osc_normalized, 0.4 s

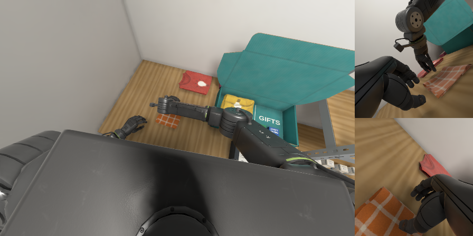R 464 113 848, 0 -1 -100, 99 -14 1, 48, tips 12 9 105, 18 70 105, 3 70 105, -11 70 102, -23 72 92. L 309 239 873, 54 -40 -74, -65 37 -67, 23, tips 13 -21 105, 18 -57 106, 3 -57 105, -11 -58 102, -24 -59 92. Base. Camera 111 13 1490, 40 7 -91, 18 -98 0

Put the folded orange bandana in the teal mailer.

[0.000, 0.002, -0.116, 0.013, 0.003, -0.001, -0.20, 0.000, 0.000, 0.000, 0.000, 0.000, 0.000, 0.000, 0.000, 0.000, 0.000, 0.000, 0.000, 0.000, 0.000, 0.000, 0.000, 0.000, 0.000, 0.000, 0.000, 0.000, 0.42, 0.000, 0.000, 0.000, 0.000, 0.000, 0.000, 0.000, 0.000, 0.000, 0.000, 0.000, 0.000, 0.000, 0.000, 0.000, 0.000, 0.000, 0.000]
